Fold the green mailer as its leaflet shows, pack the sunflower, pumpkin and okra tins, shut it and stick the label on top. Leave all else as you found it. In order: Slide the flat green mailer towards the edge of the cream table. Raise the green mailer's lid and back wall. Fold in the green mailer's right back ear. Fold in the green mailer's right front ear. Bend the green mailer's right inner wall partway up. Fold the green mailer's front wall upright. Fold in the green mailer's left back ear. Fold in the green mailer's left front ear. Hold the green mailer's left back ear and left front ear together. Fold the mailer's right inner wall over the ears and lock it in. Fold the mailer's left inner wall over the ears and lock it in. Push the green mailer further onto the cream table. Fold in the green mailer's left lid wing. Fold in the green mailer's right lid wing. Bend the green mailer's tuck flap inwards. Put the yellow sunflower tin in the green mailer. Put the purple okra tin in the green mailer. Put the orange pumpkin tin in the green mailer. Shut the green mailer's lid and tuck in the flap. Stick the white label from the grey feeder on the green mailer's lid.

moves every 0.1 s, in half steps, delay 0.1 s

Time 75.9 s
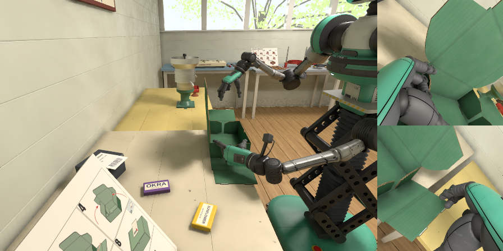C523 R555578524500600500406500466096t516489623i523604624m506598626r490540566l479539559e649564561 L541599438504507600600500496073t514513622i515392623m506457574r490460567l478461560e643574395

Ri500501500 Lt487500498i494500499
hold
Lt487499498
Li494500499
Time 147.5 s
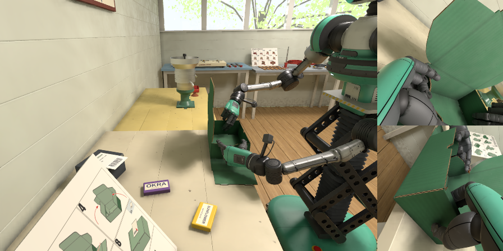C523 R545608493447584490495485401006t516541623i524561625m506562627r490542554l477542551e644565557 L541600438503507600600500497058t517505624i516407627m506457574r490460567l478461560e643574395

Rt500501499m500494497r500500502 Li497496499
Rr500499502l501499502 Li497496499
Rr500499502 Lt485499498
Rr500499502
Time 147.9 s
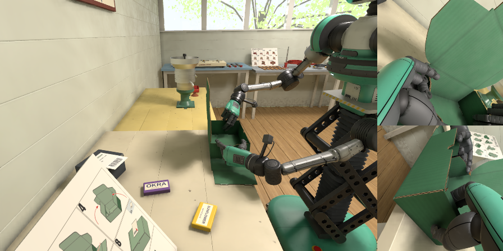C523 R545608493447584490495486401007t515539623i524561625m507561627r490543557l478541552e644565557 L540599437503507600600502497061t517507624i516404626m506457574r490460567l478461560e642574396

Rl501500501 Li497498499
Rt500501500r500500502 Lt485499498
Rl501499501
Rm500495498 Lt485499498
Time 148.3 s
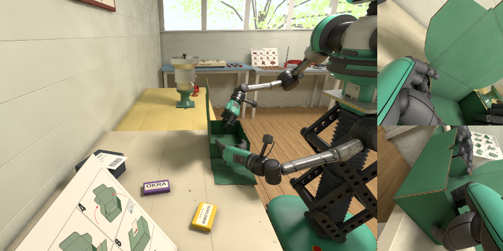C523 R545608493447584491495486401007t515539623i524561625m507561627r490542558l478541553e644565557 L540599438503507600600502497061t516506623i516403626m506457574r490460567l478461560e642574396

hold
Rr500500501l500500501 Lt484499498
Ri500500501 Li496499499
hold
hold
Ri499499499
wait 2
Ri500499500 Li497500500
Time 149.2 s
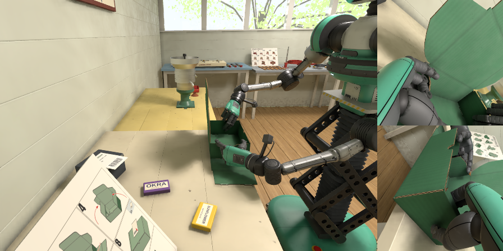C523 R545608493447584491495486401007t515539623i523561625m507561627r490542560l478540555e644565557 L540599438503507600600502497061t516506623i515404626m506457574r490460567l478461560e642574396

Lt485499499
Lt486499499
hold
hold
hold
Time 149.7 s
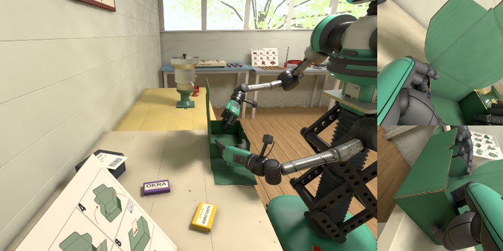C523 R545608493447584491495486401007t515539623i523561625m507561627r490542560l478540555e644565557 L540599438503507600600502497062t517507624i515404626m506457574r490460567l478461560e642574396

Li497499499
hold
hold
hold
Rm499495498
hold
hold
hold
Lt484498498
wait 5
Li497500500
hold
hold
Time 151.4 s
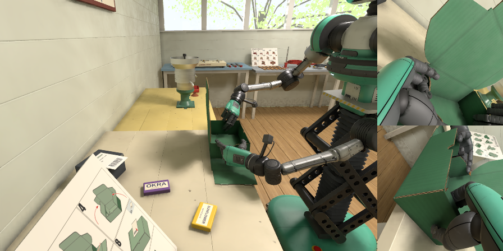C523 R545608493447584491495486401007t515539623i523561625m506561627r490542560l478540555e644565557 L540599438503507600600502497061t517507624i515404626m506457574r490460567l478461560e642574396

hold
Li497499499
hold
Li497498499
L502520501
Lt484498498
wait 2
Lt484498499
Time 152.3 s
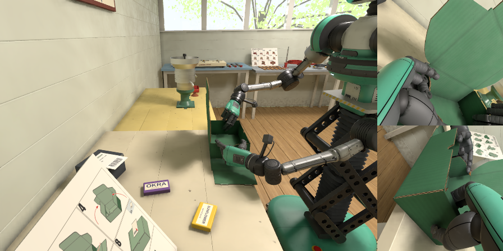C523 R545608493447584491495486401007t515539623i523561625m506561627r490542560l478540555e644565557 L540599438503507600600502497061t516507624i516404626m506457574r490460567l478461560e642574396

hold
hold
Lt484499498
hold
Lt484498498
hold
Lt483498498
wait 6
Lt482498498
hold
hold
hold
R497508500t500506498i500498500m500493498
R498510499501500498500t501513495i499495498m500490496l501500499
R498510499t502517493i499493498m499489495r500501498l500501498 Lt482498497
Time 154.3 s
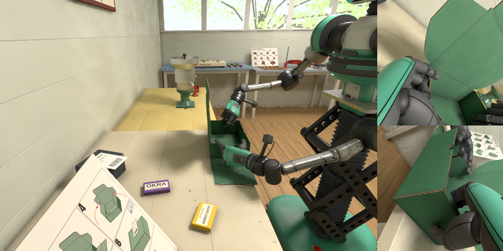C523 R545608493447584491495486401006t515540623i523561625m506561627r490542560l478540555e644565557 L541599438503507600600502497061t516507624i515404626m506457574r490460567l478461560e642574396

R498512496501500496500m499489495 Li497498499
R498514496502500494500t502517493m499489495r500501498l500501498
R498516496504500495500t502517493r500500498l500501498
R498520496504500495500t502516493m500490496
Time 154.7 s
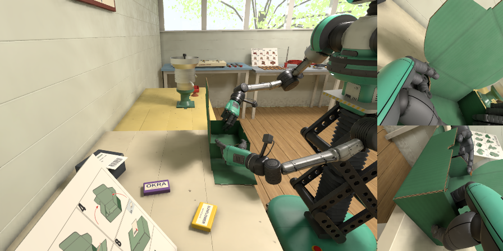C523 R545608493448585491495487401004t515540623i523559625m506559627r490543558l478541552e643565557 L541599438503507600600502497061t515506624i515403626m506457574r490460567l478461560e642574396

R498524496505500494500i500496498 Li497500500
R498528496506500492500
R498532499506500492500t502516494i499494498m499488494 Lt484500498
R498536499506500492500 Lt485500498
